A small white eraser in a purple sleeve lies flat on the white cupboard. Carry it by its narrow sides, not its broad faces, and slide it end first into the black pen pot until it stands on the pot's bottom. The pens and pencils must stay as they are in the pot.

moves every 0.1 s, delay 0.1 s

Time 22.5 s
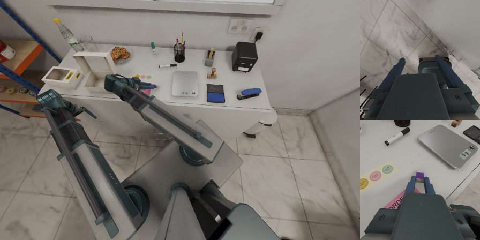C563 R454649385557564552567501426022e439609339 L355672331500600500573500568080e372609313

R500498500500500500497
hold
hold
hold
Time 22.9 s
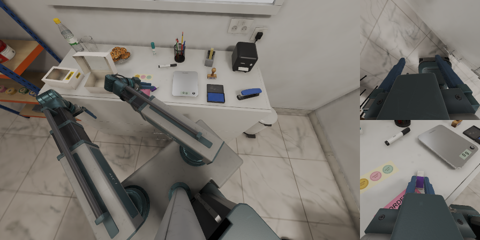C563 R453649385557564552567501426019e439609339 L355672331500600500573500568080e372609313

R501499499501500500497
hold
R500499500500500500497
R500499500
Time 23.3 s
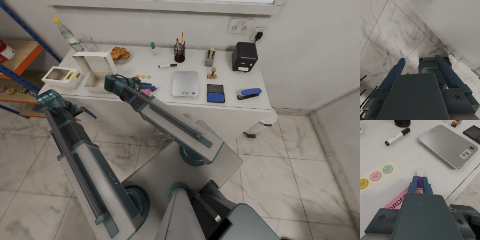C563 R453649385557564552567501426011e439609339 L355672331500600500573500568080e372609313

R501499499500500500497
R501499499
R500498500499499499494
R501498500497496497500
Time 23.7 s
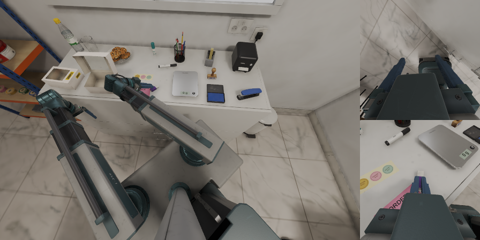C563 R453649385557564552567501426000e439609339 L355672331500600500573500568080e372609313

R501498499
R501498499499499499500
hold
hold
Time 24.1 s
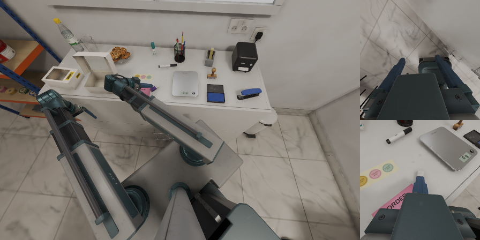C563 R453649385557564552570496428000e438609339 L355672331500600500573500568080e372609313

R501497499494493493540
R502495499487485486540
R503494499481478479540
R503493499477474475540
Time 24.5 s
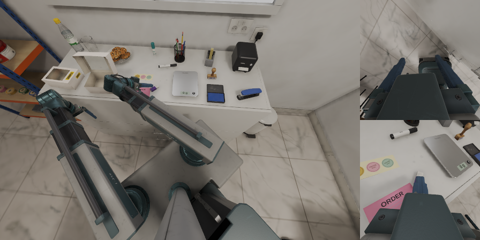C563 R454648385558562553578477441000e438609339 L355672331500600500573500568080e372609313

R502492499474472473540
R501493499474473473540
R501493499473473473540
R502493499473473473540
